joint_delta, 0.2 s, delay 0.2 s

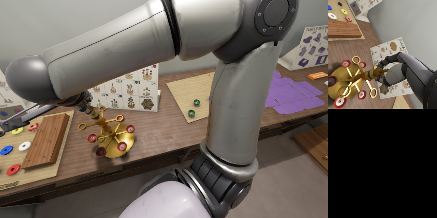R joints 153 17 64 111 -71 -64 81, 413 67 272, 0 0 -100, 100 6 0, 19, tips 7 23 104, 19 53 104, 10 56 105, -9 37 47. Torso joints 694. Base. Head -31 54. Camera 113 -37 557, 51 -30 -81, -51 -86 0

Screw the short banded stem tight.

R531414476443561407659484t513540478i497482493m494479490r500500500 B500500500
